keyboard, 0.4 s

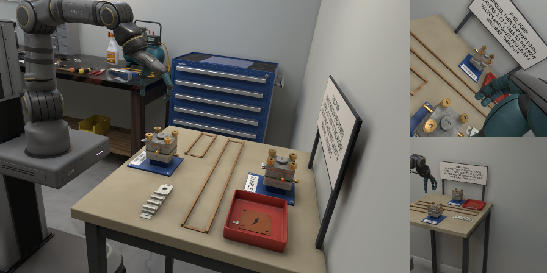R -116 216 770, 0 100 0, 94 0 -35, 61, tips 13 3 105, 18 76 105, 4 76 105. Base. Camera 420, 4 39 92, 100 -9 0

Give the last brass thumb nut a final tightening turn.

esc
